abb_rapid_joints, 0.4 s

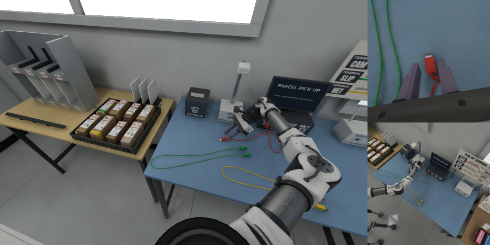R joints 46 84 -95 61 -56 90 -103, 808 -45 42, -27 55 -79, 90 43 0, 28. Torso joints 632. Base. Camera 249 24 627, 69 21 -69, 29 -96 0
MoveAbsJ [45.6,83.7,-95.4,60.8,-55.8,89.9,-102.8], vmax, fine, tool0;
g_MoveTo 27.8;
Set_torso [631.5];
Set_base [0.0,0.0,0.0];

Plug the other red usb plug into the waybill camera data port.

MoveAbsJ [45.4,81.1,-95.4,59.5,-55.1,89.3,-103.8], vmax, fine, tool0;
Set_base [0.3,0.0,0.0];
